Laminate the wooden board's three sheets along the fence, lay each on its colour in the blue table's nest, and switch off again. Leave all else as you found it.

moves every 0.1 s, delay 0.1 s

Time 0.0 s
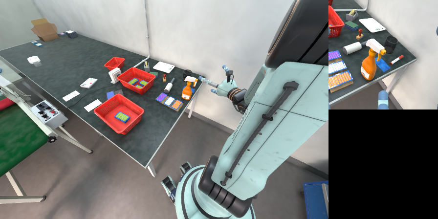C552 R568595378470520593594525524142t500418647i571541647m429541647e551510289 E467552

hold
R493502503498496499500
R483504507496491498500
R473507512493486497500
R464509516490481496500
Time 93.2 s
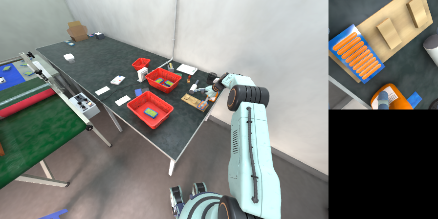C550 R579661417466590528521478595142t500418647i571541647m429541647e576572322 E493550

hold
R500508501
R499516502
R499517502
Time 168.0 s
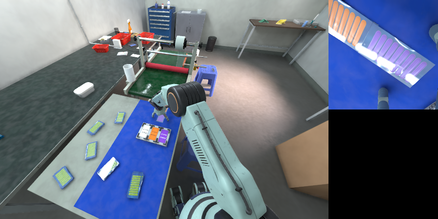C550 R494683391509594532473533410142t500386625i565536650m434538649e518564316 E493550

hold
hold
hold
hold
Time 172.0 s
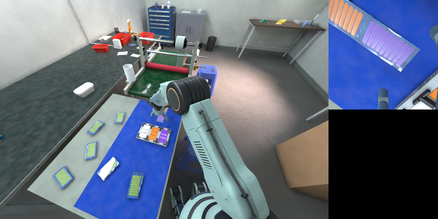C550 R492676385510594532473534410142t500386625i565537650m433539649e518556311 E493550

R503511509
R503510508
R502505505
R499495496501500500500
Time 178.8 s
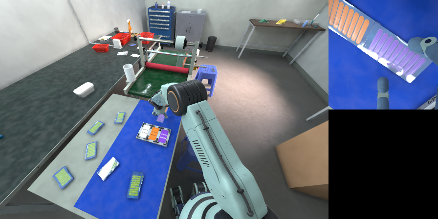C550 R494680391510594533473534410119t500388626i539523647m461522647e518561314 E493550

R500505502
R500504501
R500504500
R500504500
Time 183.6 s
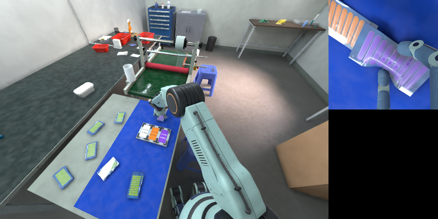C550 R494685391510594533473534410098t500388626i527515647m477515646e518565316 E493550

hold
hold
hold
hold
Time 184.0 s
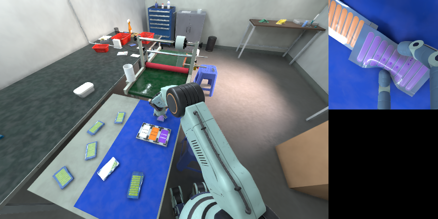C550 R494685391510594533473534410098t500388626i527515647m477516645e518565316 E493550

hold
hold
hold
hold
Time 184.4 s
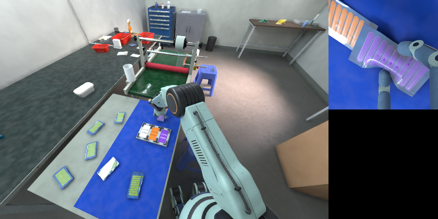C550 R494685391510594533473534410098t500388626i527515647m477516645e518565316 E493550

hold
hold
R499492496
R498483491
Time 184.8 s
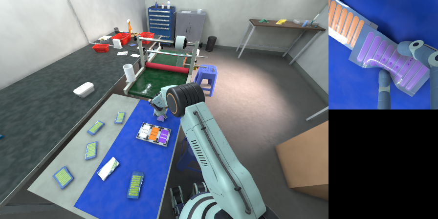C550 R494684391510594533473534410098t500388626i527515647m477516645e518565316 E493550

R497478485
R499479478
R504481467
R509485458499501500500
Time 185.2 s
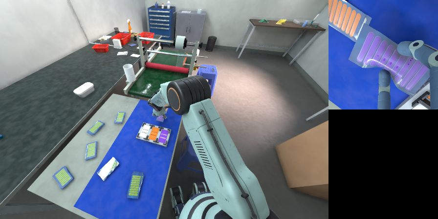C550 R494675383510594533473535410098t500388626i527515647m477516645e518556311 E493550

R509492452498502500500
R507499450498502500500
R505501448498502500500
R505502449498502500500
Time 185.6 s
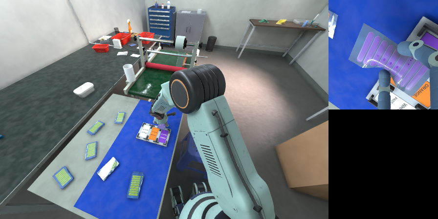C550 R497672362510594531470533410098t500388626i527515647m477516645e520543303 E493550

R505505458498502500500
R503509469
R501514483
R500517495
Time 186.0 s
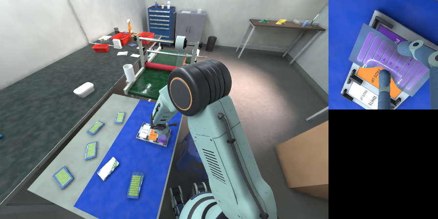C550 R499675345510595530469531410098t500388626i527515647m477516645e518538298 E493550

R501516499
R501511500
R500506500
hold
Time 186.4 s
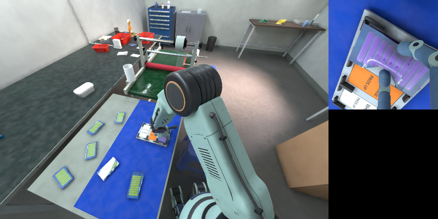C550 R499681344511595529468531410098t500388626i527515647m477516645e516542300 E493550

hold
hold
hold
hold
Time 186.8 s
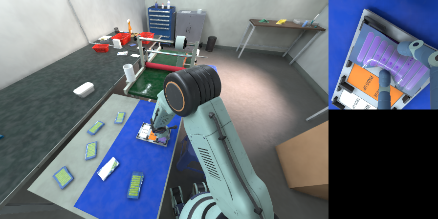C550 R499681344511595529468531410098t500388626i527515647m477516645e516542301 E493550

hold
hold
hold
hold
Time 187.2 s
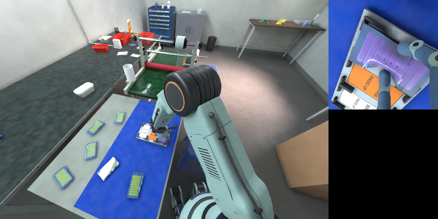C550 R499681344511595529468531410098t500388626i527515647m477516645e516542301 E493550

hold
hold
hold
Ri506504500m494504500
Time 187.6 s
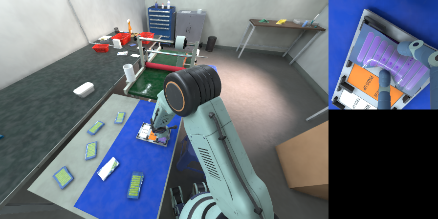C550 R499681344511595529468531410098t500388626i527515647m477516645e516542301 E493550

Ri514508499m488507499
Ri514508499m489507499
Ri514508498m489506498
Ri502502500m492504500
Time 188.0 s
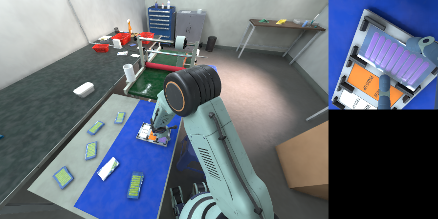C550 R499681344511595529468531410115t500388626i540522647m467522644e516542301 E493550

Ri496498500m497500501
Ri493497500m501498502
Ri494498500m503497502
hold
